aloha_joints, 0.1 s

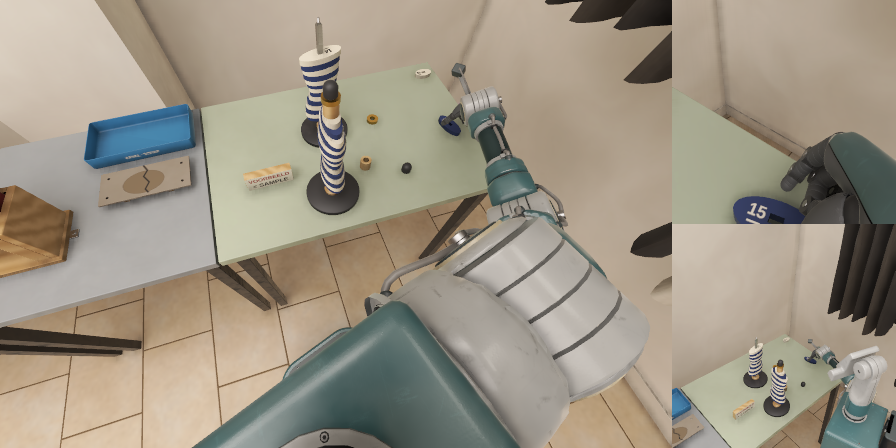R joints 3 48 21 63 18 -49 78, 456 -722 45, 48 -1 -88, -3 -100 0, 33, tips 15 14 124, 15 80 125, 7 44 74, -10 41 66, -22 40 59. Torso joints 712. Base. Head -34 63. Camera 104 -42 653, 37 -25 -89, -57 -82 0
[0.059, 0.840, 0.364, 1.100, 0.313, -0.855, 1.356, 0.34, 0.015, 0.014, 0.124, 0.015, 0.080, 0.125, 0.007, 0.044, 0.074, -0.010, 0.041, 0.066, -0.022, 0.040, 0.059, 0.712, 0.000, 0.000, 0.000, -0.601, 1.101]

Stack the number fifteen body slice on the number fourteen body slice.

[0.076, 0.836, 0.354, 1.062, 0.311, -0.827, 1.346, 0.35, 0.015, 0.014, 0.124, 0.015, 0.079, 0.125, 0.007, 0.044, 0.074, -0.010, 0.041, 0.066, -0.021, 0.040, 0.059, 0.712, 0.000, 0.000, 0.000, -0.601, 1.100]
